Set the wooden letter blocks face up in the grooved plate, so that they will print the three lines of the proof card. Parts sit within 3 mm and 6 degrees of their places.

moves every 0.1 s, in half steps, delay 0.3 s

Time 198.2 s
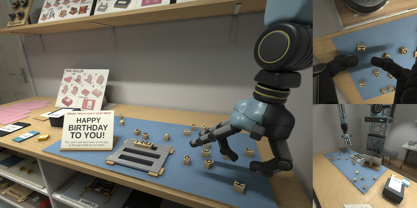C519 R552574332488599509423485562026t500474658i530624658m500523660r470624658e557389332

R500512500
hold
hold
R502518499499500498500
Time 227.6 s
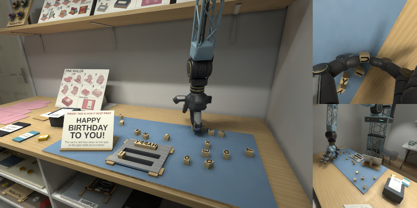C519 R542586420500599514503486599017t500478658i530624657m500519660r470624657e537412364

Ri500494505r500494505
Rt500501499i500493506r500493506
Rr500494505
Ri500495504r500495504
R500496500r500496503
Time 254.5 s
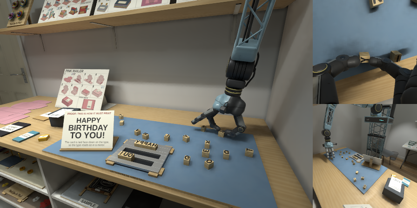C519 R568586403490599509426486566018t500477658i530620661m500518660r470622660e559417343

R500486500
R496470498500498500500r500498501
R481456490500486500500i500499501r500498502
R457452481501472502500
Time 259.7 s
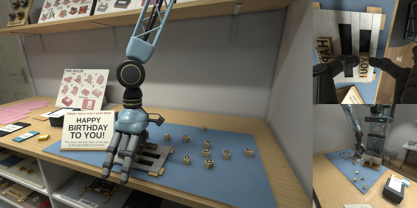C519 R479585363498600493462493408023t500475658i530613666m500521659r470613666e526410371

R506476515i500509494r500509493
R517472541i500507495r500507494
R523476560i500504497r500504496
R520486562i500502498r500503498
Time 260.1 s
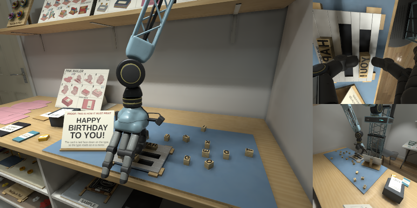C519 R479583363498600493462493408027t500474657i530618662m500524660r470618662e525407371

R517496557e429472525
R517498557e440484520
R518500556i500503497e477494508
R519498565502504499500e527508491
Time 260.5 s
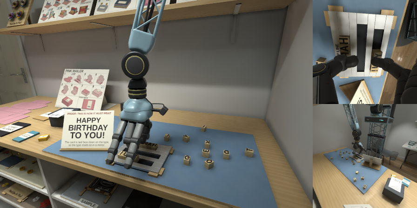C519 R483579374498600493462493408027t500474658i530624658m500524660r470625657e511398376

R520500579500514500500e569524476
R523500595500524500500e575532473
R515500607501540502500e561542481
R508500618501564502500i500504496
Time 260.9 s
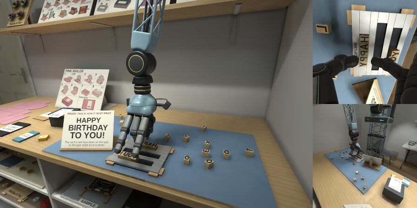C519 R486579386498600493461493408027t500474658i530622660m500524660r470625657e514399375

R500500625501582502500
R490502623499592503500
R474500616499594503500
R463500609501594502500
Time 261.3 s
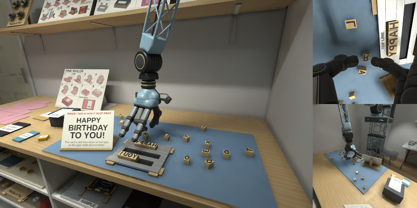C519 R489579409495600494431492428027t500474658i530622659m500524660r470624657e523407373

R451500600502592499500
R441500594503594501500
R426498588503594501500
R417500580503594501500
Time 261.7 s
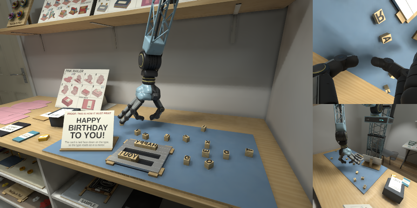C519 R483579432490599498401490486027t500474658i530622660m500524660r470624657e514413379

R406500573503590501500
R400500562503584501500
R396498555503580501500
R392498546504576500500
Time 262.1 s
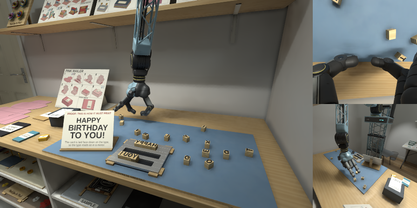C519 R468579450490599505415489551027t500474658i530622660m500524660r470624657e492414387

R389500540503574498500
R388500534503570498500
R390500529503568498500
R398500524503562498500
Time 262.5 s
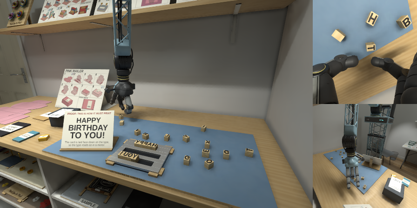C519 R446579461494599511456487589027t500474658i530622660m500524660r470624657e463415391

R422500517502546499500
R452500509502530499500
R483500503502514499500
R496500500
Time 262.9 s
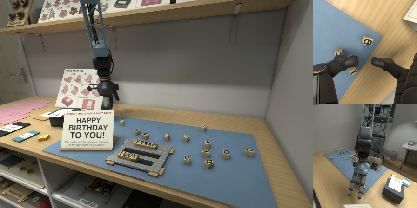C519 R423579468500599513504487599027t500474658i530622660m500524660r470624657e437419390

hold
hold
R499518498500502500500
R499536498500506500500
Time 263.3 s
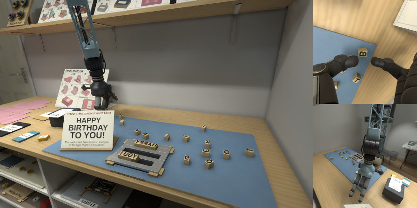C519 R421579468502599514511486598027t500474658i530622660m500524660r470624657e433419389

R499540498
R500526500t500502500i500503497m500498500
Rt500505500m500495500
hold
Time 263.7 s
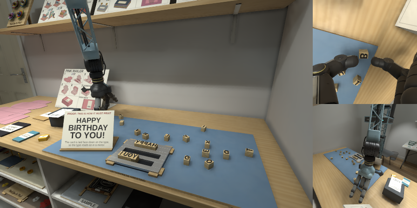C519 R421584468502599513513486598027t500474658i530622660m500524660r470624657e432424389

R500500500t500504500m500495500
Rt500503500m500495500
Rt500499500m500499500
Ri500502498m500498498r500499501
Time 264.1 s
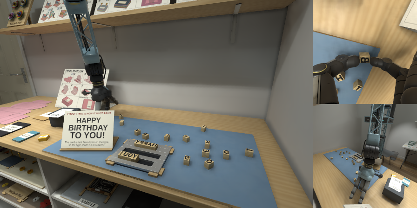C519 R421586468502599514513486598018t500478658i530621660m500519660r470624657e432426389

Ri500500499m500498498r500497503
Rt500501500i500499501m500497499r500496504
Rr500496504
Ri500501499
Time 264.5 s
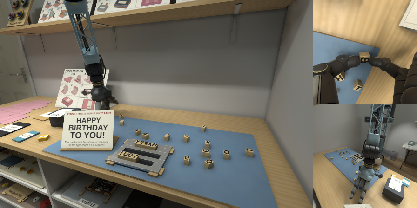C519 R421586468502599514513486598017t500478658i530620661m500518660r470624658e432426389

Rr500498502
Rt500501499
R500498500i500498501
R502480499i500497502
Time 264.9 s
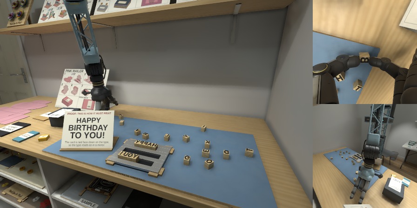C519 R421586468502599514513486598017t500478658i530618663m500518660r470619662e432426389

R505460497i500496503
R518438487500502500500
R537432472500504500500
R563450452500506500500
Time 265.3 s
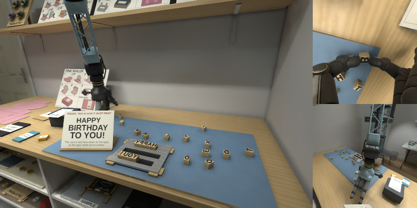C519 R421584468502599514513486598017t500478657i530616664m500518660r470617664e432422389

R584478433500506500500
R597498419500506500500
R596500415500506500500
R593498409500508500500
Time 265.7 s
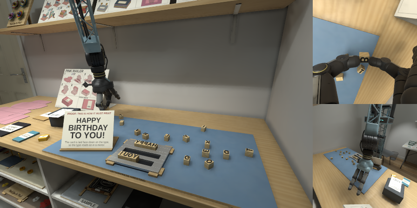C519 R430573461503599514516485598017t500478657i530614666m500518660r470617664e438407387

R588500408500508500500
R585500407500508500500
R583500404500508500500
R581500400499508498500
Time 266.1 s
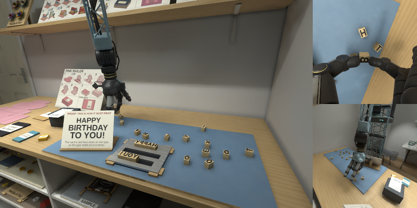C519 R449573443503599516521484597017t500478657i530614666m500518660r470617664e449397386

R577500398499506498500
R572500396500506500500
R570500393500508500500
R567500392500508500500
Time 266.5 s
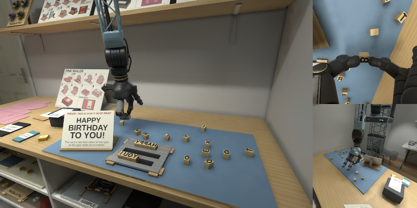C519 R466573423504599516526483595017t500478657i530614666m500518660r470617664e460392385

R562500391500508500500e547494494
R557500386500506500500e547500494
R556502385500506500500e553504495
R553502384500508500500e554512497
